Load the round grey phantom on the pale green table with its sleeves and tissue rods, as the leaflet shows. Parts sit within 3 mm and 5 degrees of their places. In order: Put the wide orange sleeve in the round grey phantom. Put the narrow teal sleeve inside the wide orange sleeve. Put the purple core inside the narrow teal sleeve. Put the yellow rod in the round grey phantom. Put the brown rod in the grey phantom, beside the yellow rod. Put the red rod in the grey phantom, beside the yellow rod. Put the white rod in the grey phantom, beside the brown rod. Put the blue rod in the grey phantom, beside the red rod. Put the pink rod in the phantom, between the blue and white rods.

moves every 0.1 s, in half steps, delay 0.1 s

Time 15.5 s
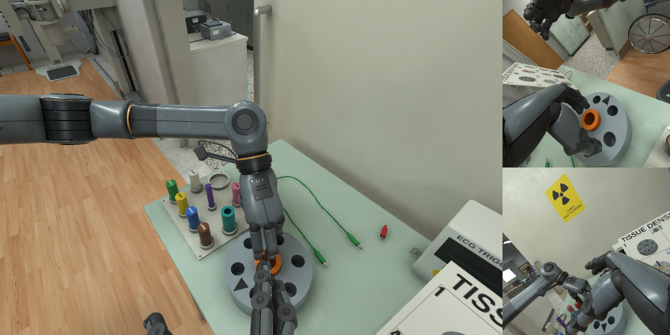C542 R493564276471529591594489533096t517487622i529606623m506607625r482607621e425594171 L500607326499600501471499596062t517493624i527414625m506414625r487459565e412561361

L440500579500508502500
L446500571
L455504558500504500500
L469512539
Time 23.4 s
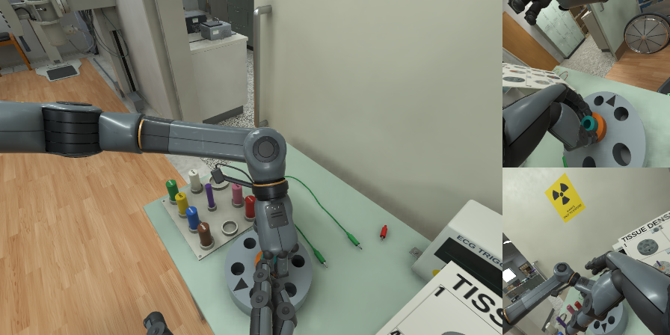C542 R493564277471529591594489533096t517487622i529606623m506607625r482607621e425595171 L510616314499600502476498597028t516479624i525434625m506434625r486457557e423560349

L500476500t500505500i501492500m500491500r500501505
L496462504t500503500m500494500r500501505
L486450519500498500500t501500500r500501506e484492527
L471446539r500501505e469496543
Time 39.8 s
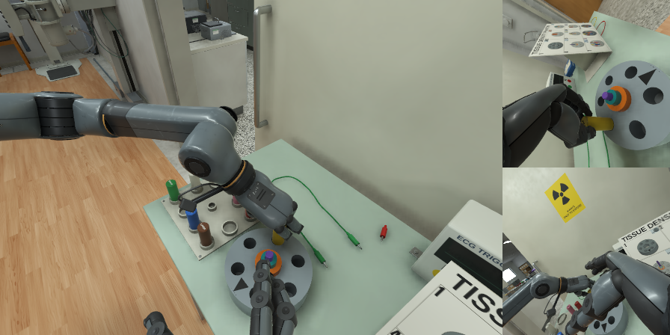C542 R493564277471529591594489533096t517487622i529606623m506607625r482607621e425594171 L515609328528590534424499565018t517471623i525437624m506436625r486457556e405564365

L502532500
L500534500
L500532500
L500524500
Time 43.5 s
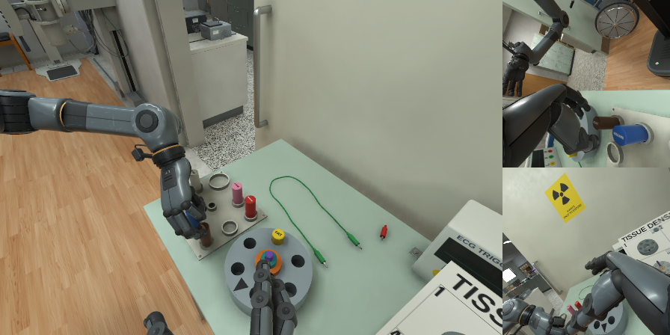C542 R493564277471529591594489533096t517487622i529606623m506607625r482607621e425594171 L473611334547588500501500600047t517485623i526422624m506422625r487460567e371567377

hold
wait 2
L502510498t500495500i500504500m500505500
L502520498502500500500
L500528500i500504500m500505500
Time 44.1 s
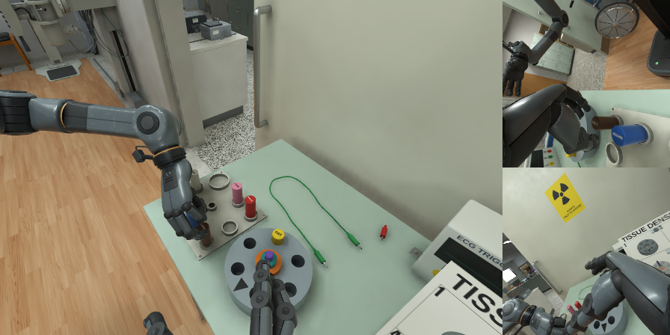C542 R493564277471529591594489533096t517487622i529606623m506607625r482607621e425594171 L473614334547588501501499600039t517482623i526425624m506426625r487460567e371568377

L500530500t500496500i500504500m500505500
L500524498i500504500m500505500
L500514500t500497500i500504500m500505500
Lt500497500i500504500m500505500
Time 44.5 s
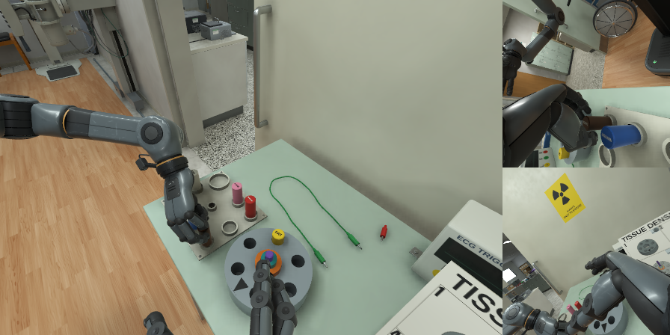C542 R493564277471529591594489533096t517487622i529606623m506607625r482607621e425594171 L473618334547588501501499600032t517478623i526429624m506432625r487460567e371570376

Lt500497500i500504500m500505500
Lt500497500i500504500m500505500
Lt500496500i500504500m500505500
Li500504500m500505500
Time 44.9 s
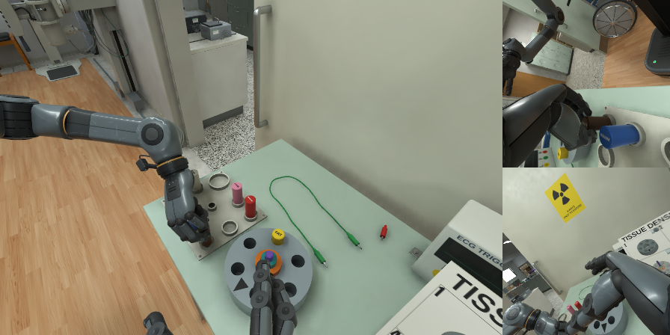C542 R493564277471529591594489533096t517487622i529606623m506607625r482607621e425594171 L473618334547588501501499600023t517475623i525434624m506437625r487460567e371570376

Lt500501500i500504500m500500499
Li500504500m500499499
Lt501486497i500504499m500507497r500500499
L500498500t502473492i499509497m500514495r500500497
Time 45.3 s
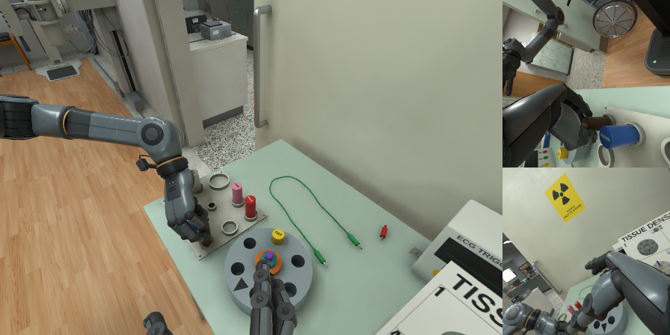C542 R493564277471529591594489533096t517487622i529606623m506607625r482607621e425594171 L473618334547588501501499600020t517474623i525437625m506439624r487460566e371570376

L500486500t502476493m500512496
L500466498t503474492i499511496m500513495r500500497
L502442498m500514494r500500497
L506422498r500500497
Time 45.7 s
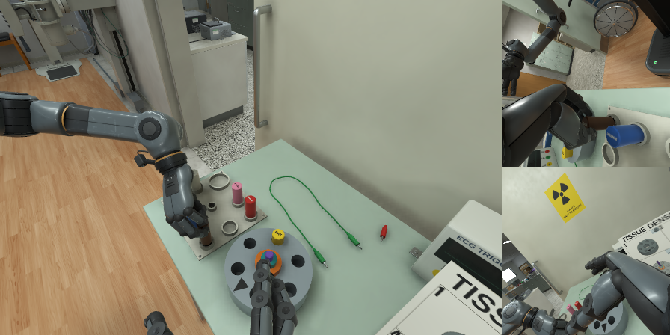C542 R493564277471529591594489533096t517487622i529606623m506607625r482607621e425594171 L473612334547588501501499600019t517473623i525437624m506439625r487460562e371567377

L523414492t503473491i499512496m500515493r500500497
L543416484r500500497
L566436474498500502500t503470488i499514495m500516492
L586458471t504467486i499516494m500518491r500499498
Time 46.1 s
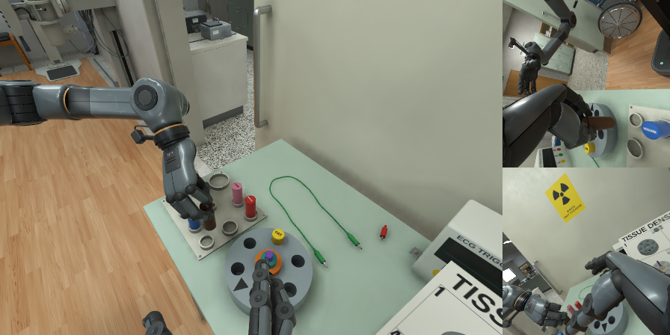C542 R492564277471529591594489533096t517487622i529606623m506607625r482607621e425594171 L484594330546589500501499600018t517473623i525437624m506439625r487460559e382562378

L596480468500500502500
L598492468t504466485m500519490r500499499
L596498468500500500500r500499499
L596500468500500500500
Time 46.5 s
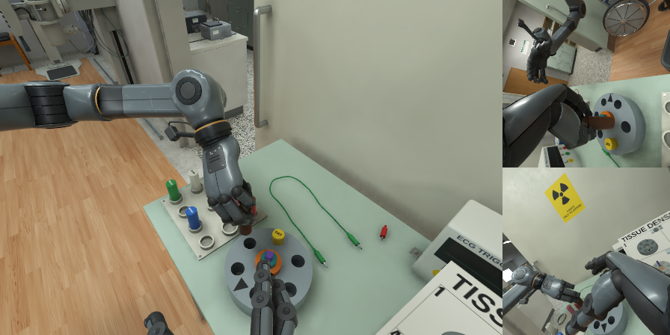C542 R493564277471529591594489533096t517487622i529606623m506607625r482607621e425594171 L505592323544590500501499600018t517472623i525437624m506439625r487458557e403560369

L596506468500500500500
L590516469
L570536474
L547552484
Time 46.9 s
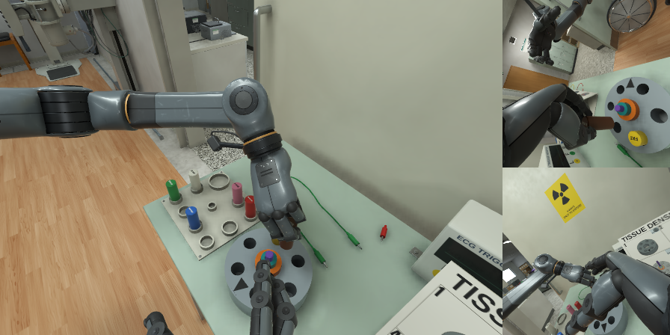C542 R493564276471529591594489533096t517487622i529606623m506607625r482607621e425594171 L522597317544590500502499600018t517472623i525437624m506439625r487458557e420557355

L524552494
L508542499
L500528502
L498516502500500500500
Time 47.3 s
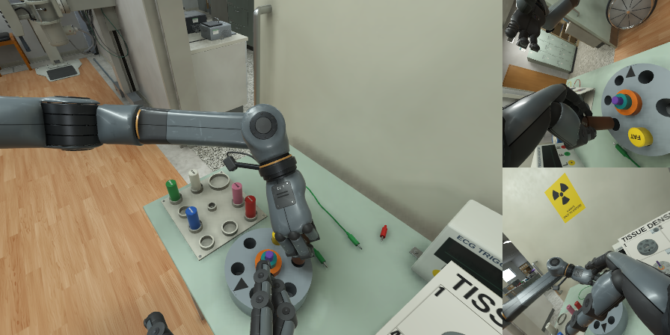C542 R493564277471529591594489533096t517487622i529606623m506607625r482607621e425594171 L524605316545590500501499600018t517472623i525437624m506439625r487458557e422559351

hold
hold
hold
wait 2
L500502500502500498500
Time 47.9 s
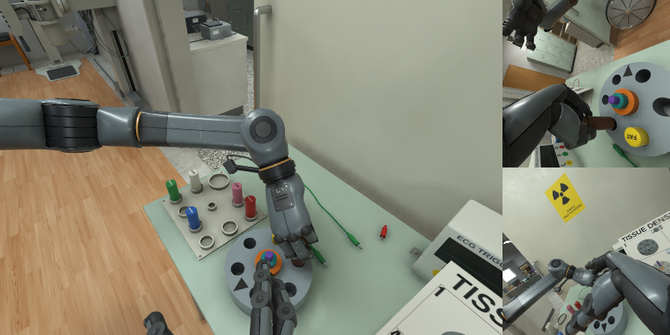C542 R493564277471529591594489533096t517487622i529606623m506607625r482607621e425594171 L524605316544590500502499600018t517472623i525437624m506439625r487458557e422560351

L500504500502500496500
L498504502502500496500
L498504502
L500506500
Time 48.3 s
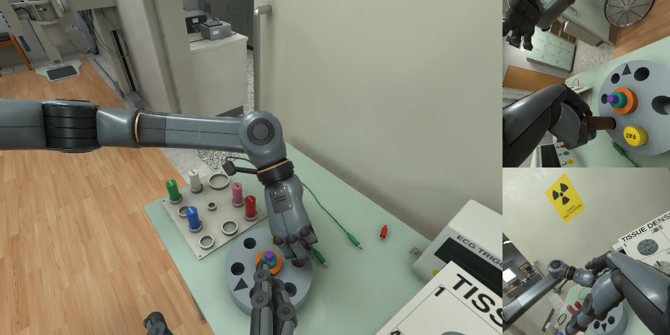C542 R493564277471529591594489533096t517487622i529606623m506607625r482607621e425594171 L524606317547588501501498600018t517472623i525437624m506439625r487458557e421561351

L500508498
L500512500
L500518500
L500526500
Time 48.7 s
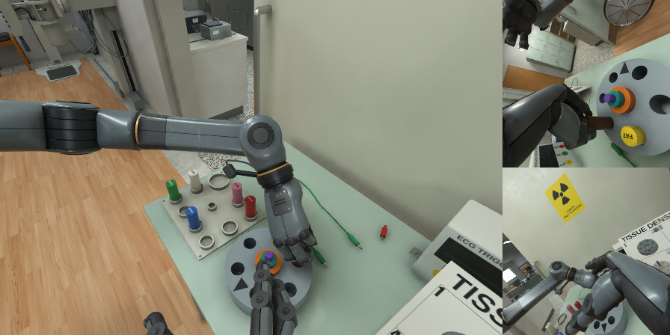C542 R493564277471529591594489533096t517487622i529606623m506607625r482607621e425594171 L525610317547589501501498600018t517472623i525437624m506439625r487458557e421562351

L500532500
L500534500t503467486m500520489r500499499
L500532500
L498524500
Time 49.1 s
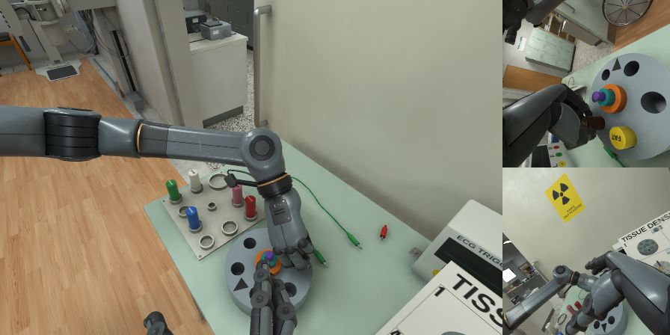C542 R493564277471529591594489533096t517487622i529606623m506607625r482607621e425594171 L525616317547589501502498600018t517472623i525437624m506439625r486457556e421564348

L498516500
hold
L500502500
L500500500
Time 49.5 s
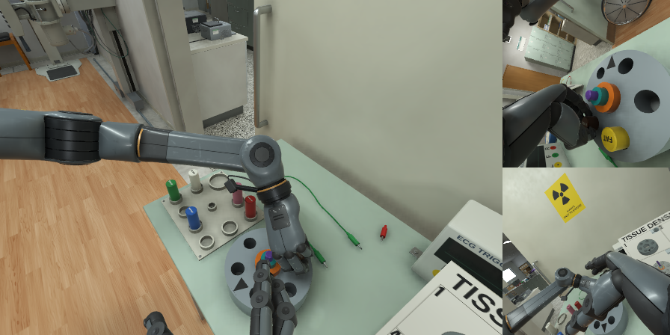C542 R493564277471529591594489533096t517487622i529606623m506607625r482607621e425594171 L524618317547588501502498600018t517472623i525437624m506439625r486457556e421565348

hold
Lt503474491i499513495m500515492
Lt501491498i500504499m500506498
L500498500t500501500i500499500m500499500
Lt500501500i500499500m500499500
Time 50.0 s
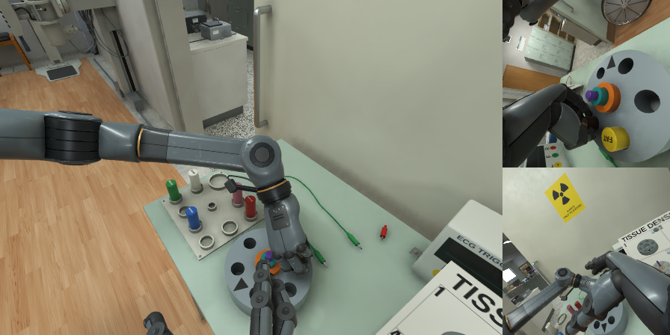C542 R493564277471529591594489533096t517487622i529606623m506607625r482607621e425594171 L524618317547588501502498600022t517475623i525436624m506437625r486457556e421565348

L500498500t500501500i500498500m500498500
L500494500t500501500i500498500m500498500
L500486500t500504500i501494500m500493500r500501502
L498470500t500509500i501489500m500488500r500501505
L495456506t500509500i501489500m500487499r500501505
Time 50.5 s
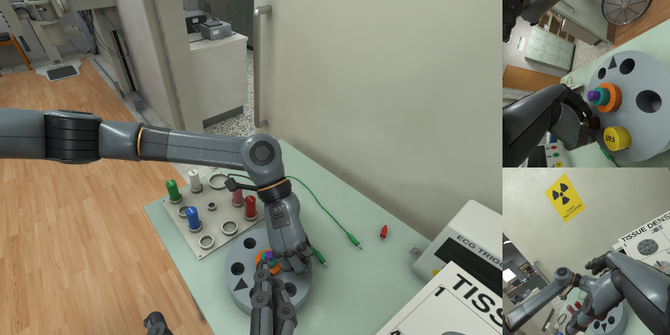C542 R493564277471529591594489533096t517487622i529606623m506607625r482607621e425594171 L524615317547588501502498600034t517479623i526429625m506429625r487458558e421564349

L479454534500500498500r500501505
L461462561m500497500r500501505
L446480581498500498500r500501505
L441492587
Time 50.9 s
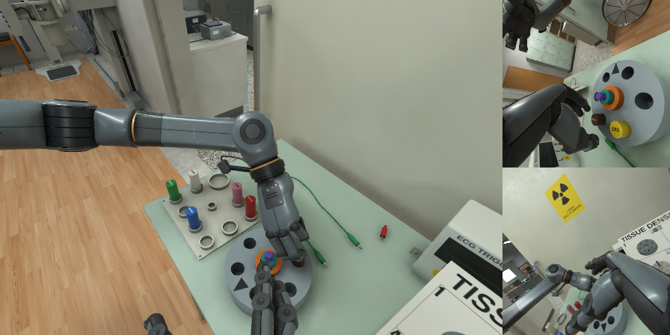C542 R493564276471529591594489533096t517487622i529606623m506607625r482607621e425594171 L517607328548588501501498600047t516485623i526422625m506422625r487459565e413563360

L437500589500500498500e434514548
L439500587
L442502581
L450502572500500500500
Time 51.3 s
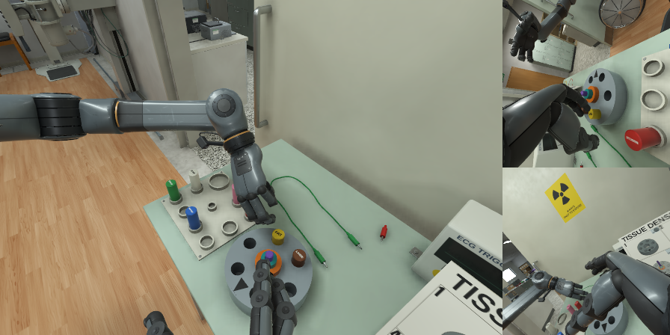C542 R493564277471529591594489533096t517487622i529606623m506607625r482607621e425594171 L504607347549587501501499600047t516485623i526422625m506422625r487460567e399565369

L464514551
L480522530
L493522513500500500500
L500514502
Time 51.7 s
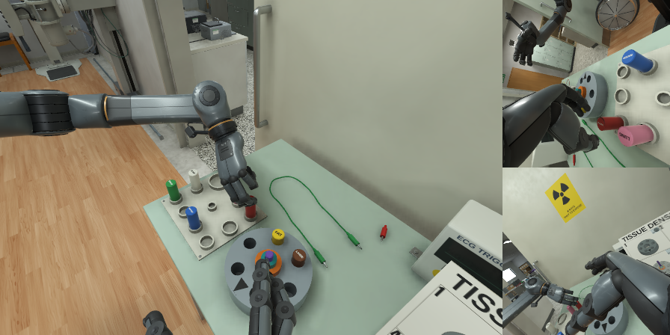C542 R493564277471529591594489533096t517487622i529606623m506607625r482607621e425594171 L499611354549587500501499600047t516485623i526422624m506422625r487460567e394566371

L500508498
hold
L500500500
hold
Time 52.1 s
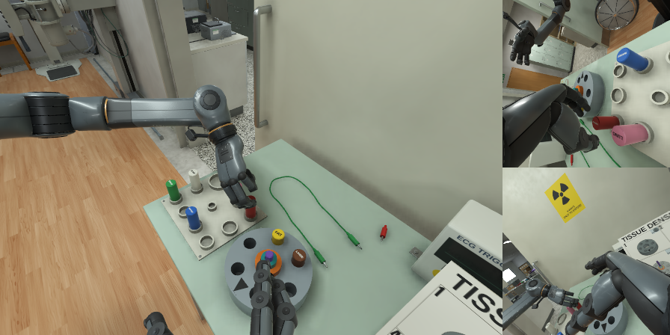C542 R493564277471529591594489533096t517487622i529606623m506607625r482607621e425594171 L499612354549587500501499600047t516485623i526422624m506422625r487460567e394566371

hold
hold
L500508500t500495500i500505500m500505500
L500518500
L500528500500498500500t500495500i500505500m500505500
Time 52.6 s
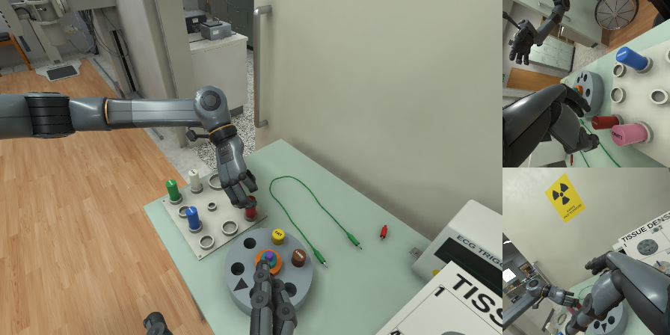C542 R493564277471529591594489533096t517487622i529606623m506607625r482607621e425594171 L499613354549587500501499600040t516482623i526425625m506426625r487460567e395567371

L502530500t500496500i500505500m500505500
L500522500t500496500i500504500m500505500
L500512500i500504500m500505500
L500506500t500496500i500504500m500505500
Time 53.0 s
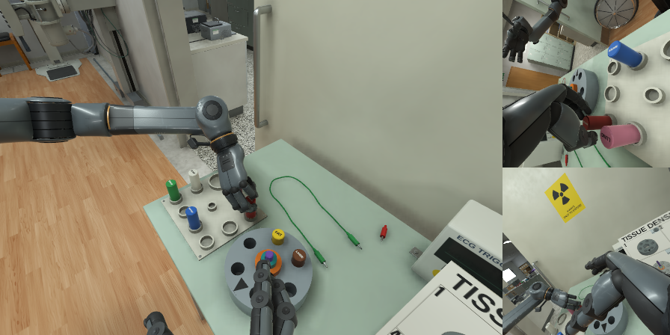C542 R493564277471529591594489533096t517487622i529606623m506607625r482607621e425594171 L499618354549587501501499600030t516478623i526430625m506432625r487460567e395568370

Lt500496500i500504500m500505500
Lt500496500i500504500m500505500
Lt500496500i500505500m500505500
Lt500501500i500505500m500501500
Lt501493498i500502499m500504498
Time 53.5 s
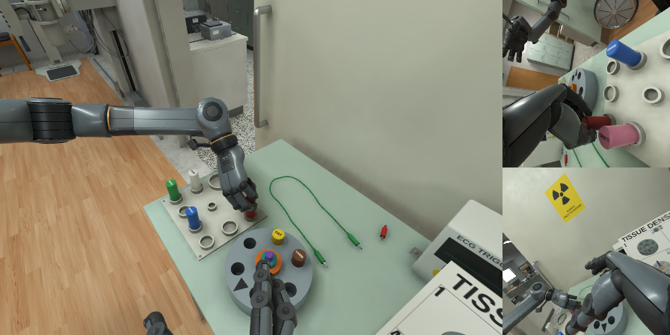C542 R493564277471529591594489533096t517487622i529606623m506607625r482607621e425594171 L499619354549587501501499600022t516475624i525436625m506437625r487460567e395568369

Lt502478494i499508497m500510495r500500498
Lt504466487i499514495m500515493r500500497
L500496500t504464485i499517494m500517492r500500497
L500484500i499518493m500518491r500500497
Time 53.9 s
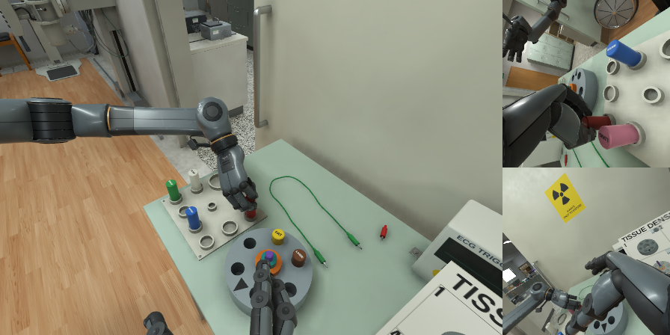C542 R493564277471529591594489533096t517487622i529606623m506607625r482607621e425594171 L499619354549587501500499600018t517472623i525436624m506438624r487460564e395568369

L500468498r500500497
L500446494r500500497
L499430486r500500497
L499430464
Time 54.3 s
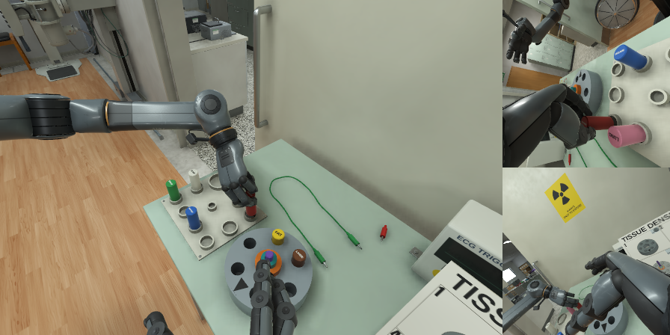C542 R493564277471529591594489533096t517487622i529606623m506607625r482607621e425594171 L499610353549587501500499600018t516471623i525436624m506438624r487460560e394565372

L499442438498500502500r500499497
L499462418
L499484410500502502500
L499502416r500499499
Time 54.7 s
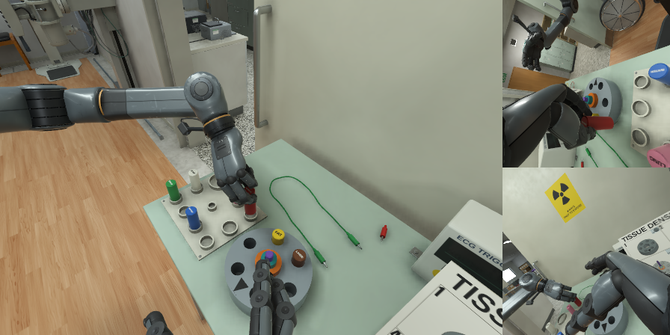C542 R493564277471529591594489533096t517487622i529606623m506607625r482607621e425594171 L499600337548588501501499600018t516471623i525436624m506438624r487459557e395563372

L498512432
L499520460
L499526484
L500520498e499516492
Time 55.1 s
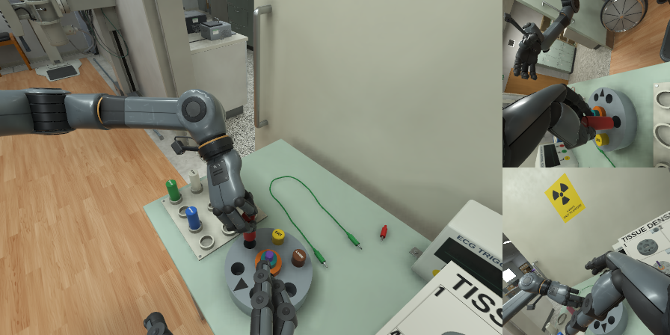C542 R493564276471529591594489533096t517487622i529606623m506607625r482607621e425594171 L499603327548588501501499600018t516471623i525436624m506438624r486458557e396565371

L500512500
L500504500
hold
hold
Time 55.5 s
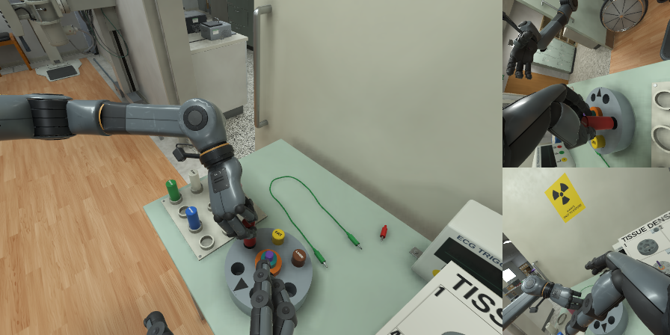C542 R493564277471529591594489533096t517487622i529606623m506607625r482607621e425594171 L499605327548588500501499600018t516471623i525436624m506438624r486458557e396566370

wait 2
L500506500500500502500
L500510502498500504500
L500510502
L502510500
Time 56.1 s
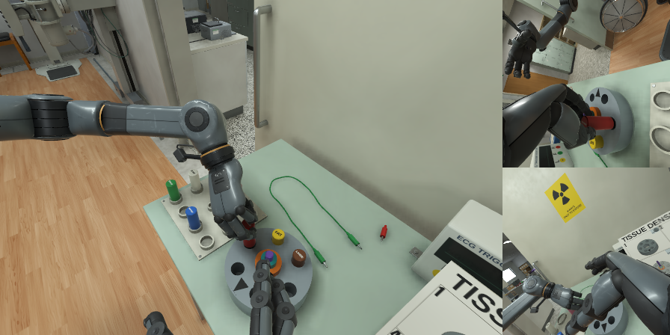C542 R493564277471529591594489533096t517487622i529606623m506607625r482607621e425594171 L499607327546589500501500600018t516471623i525436624m506438624r486458557e397567369

L500514500
L500518500
L500524500
L500532500
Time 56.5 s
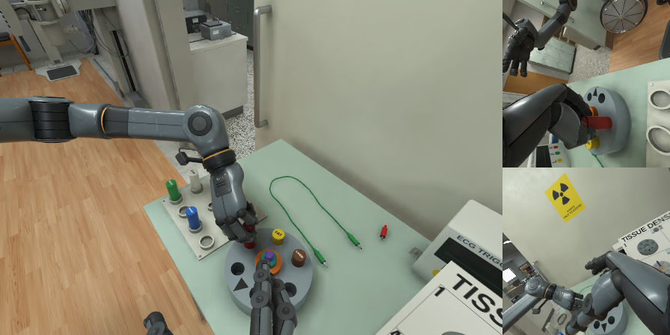C542 R493564277471529591594489533096t517487622i529606623m506607625r482607621e425594171 L499610327546589500501500600018t516471623i525436624m506438624r486458557e397568369

L498534500
L500532500
L500524500
L500516500
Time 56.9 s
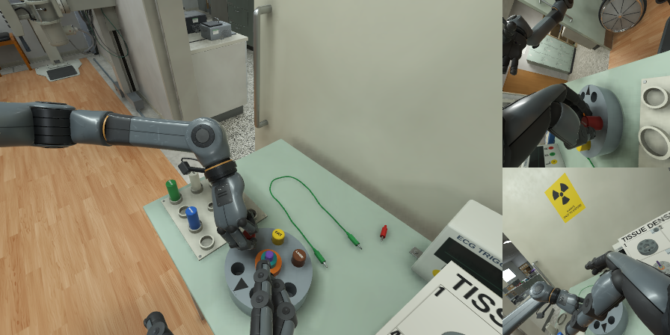C542 R493564277471529591594489533096t517487622i529606623m506607625r482607621e425594171 L499617327546589500501500600018t516471623i525436624m506438624r486458557e396571367

L498508500
hold
hold
L500500500
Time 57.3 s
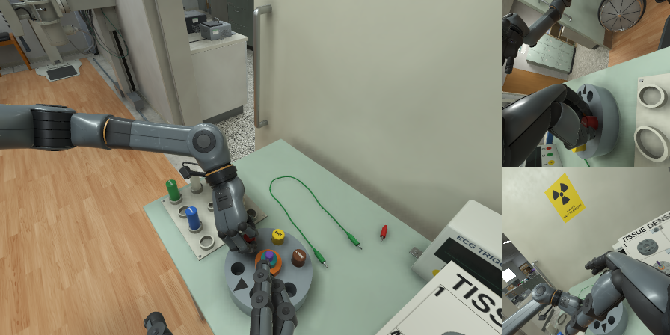C542 R493564277471529591594489533096t517487622i529606623m506607625r482607621e425594171 L499618327546589500501500600018t516471623i525436624m506437624r486458557e396571367

Lt504473490i499514495m500514494
Lt501491498i500505499m500505498
Lt500501500i500499500m500499500
L500498500t500501500i500499500m500499500
Lt500501500i500498500m500499500
L500494500t500501500i500498500m500498500
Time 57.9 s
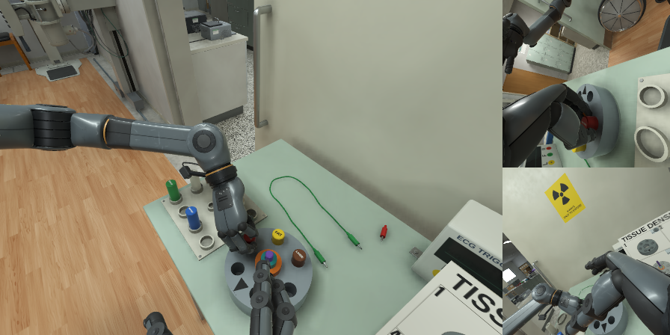C542 R493564277471529591594489533096t517487622i529606623m506607625r482607621e425595171 L499618327546589500501500600023t516474623i525434625m506435625r486458557e396571367

L500486500t500505500i501494500m500493500r500501502
L498472500t501510500i501489500m500488499r500501505
L494460504t501510500i501490500m500488500r500502506
L480454526500498500500m500493500r500501506
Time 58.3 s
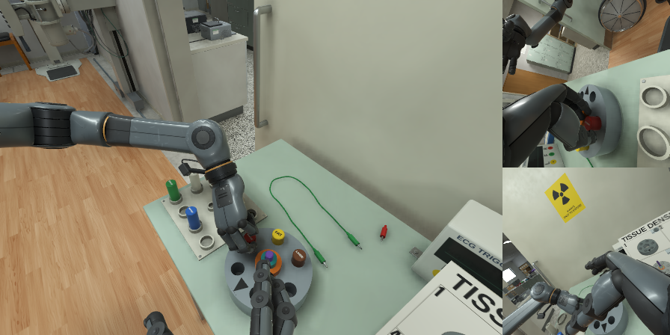C542 R493564277471529591594489533096t517487622i529606623m506607625r482607621e425595171 L498613328546589500501500600042t517483623i526424625m506424624r487459561e396569369

L462458551r500501505
L448476571500496500500t500501500
L438492579500496500500r500500502
L436500581500496500500
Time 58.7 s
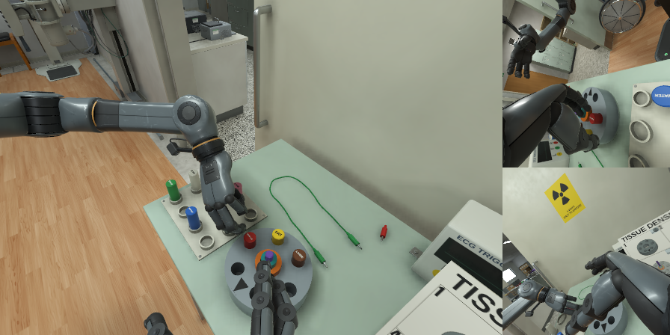C542 R493564277471529591594489533096t517487622i529606623m506607625r482607621e425595171 L490607339547588501499499600047t517485623i526422625m506421625r487460566e384566375

L436500581500494500500
L436500581502494500500
L436500580502496500500
L436500581500496500500
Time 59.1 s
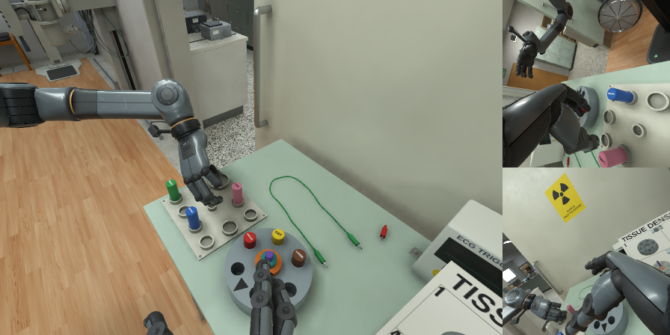C542 R493564277471529591594489533096t517487622i529606623m506607625r482607621e425595171 L476607357547588503495499600047t517485623i526422625m506421625r487460567e369562380

L436500581500496500500e442488505
L442500575
L451504564500498500500
L466514545
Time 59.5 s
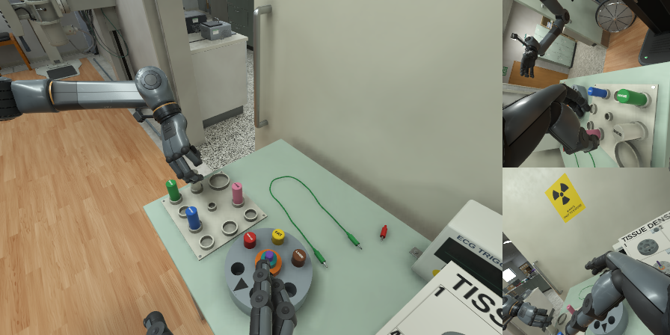C542 R493564277471529591594489533096t517487622i529606623m506607625r482607621e425594171 L462607376547588504493499600047t517485623i526422625m506421625r487460567e358559380

L482524526
L495522510
L500514502
L500506498
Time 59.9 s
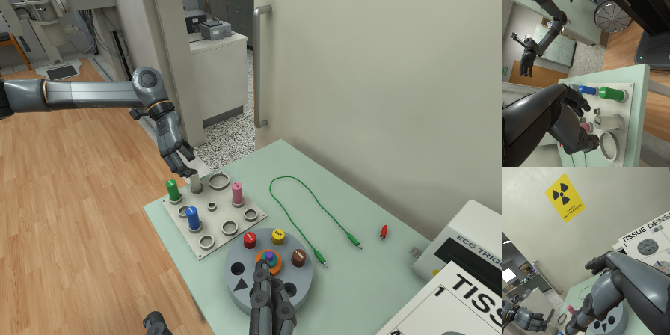C542 R493564277471529591594489533096t517487622i529606623m506607625r482607621e425594171 L460611379547588504492499600047t517485623i526422625m506421625r487460567e356560380

hold
hold
hold
hold
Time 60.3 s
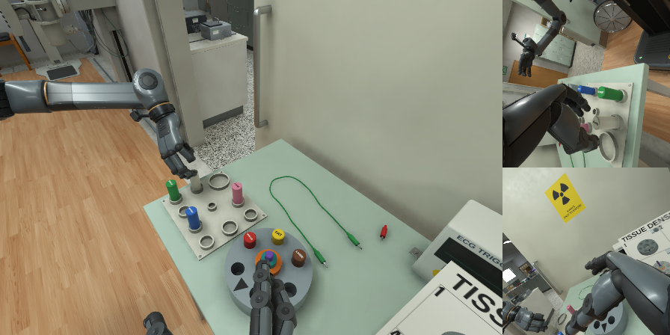C542 R493564277471529591594489533096t517487622i529606623m506607625r482607621e425594171 L460611379547588504492499600047t517485623i526422625m506421625r487460567e356560380

L500510498t500495500i500505500m500505500
L500520498
L500528498t500495500i500505500m500505500
L500528500t500496500i500505500m500505500
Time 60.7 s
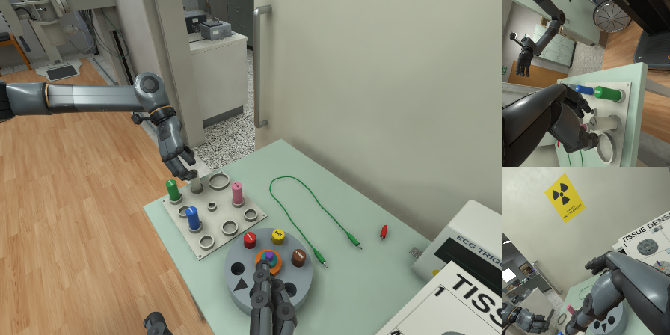C542 R493564277471529591594489533096t517487622i529606623m506607625r482607621e425594171 L460615378547588504492499600038t517481623i526427625m506426625r487460567e357562379

L500522500t500496500i500505500m500505500
L500514500i500505500m500505500
Lt500496500i500505500m500505500
Lt500496500i500505500m500505500
